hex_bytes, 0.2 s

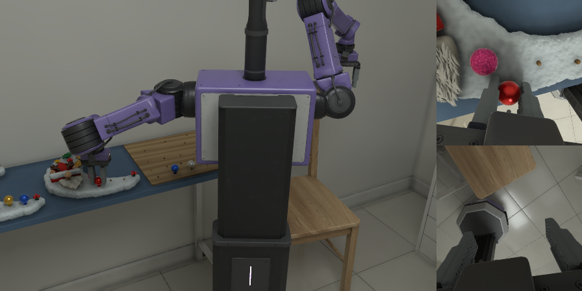R 465 584 1698, 0 100 0, 100 0 -2, 94. L -424 873 1458, 0 100 0, 100 0 -6, 28. Base. Camera 927, 0 45 89, 100 -1 0

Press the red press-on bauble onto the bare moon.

80080080080080080000080A7FC80080280D7FE8A0800800800
